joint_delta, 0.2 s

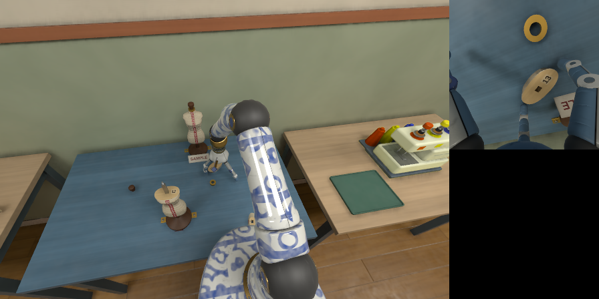R joints -5 55 6 89 -8 37 -24, 569 80 18, 0 0 -100, 77 63 0, 142, tips 0 -111 127, 60 34 146, -60 34 146. Torso joints 542. Base. Camera 17 139 803, 65 -10 -76, -15 -99 0

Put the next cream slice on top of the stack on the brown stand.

R500500500500500500500496t500500500i490495502m511495501
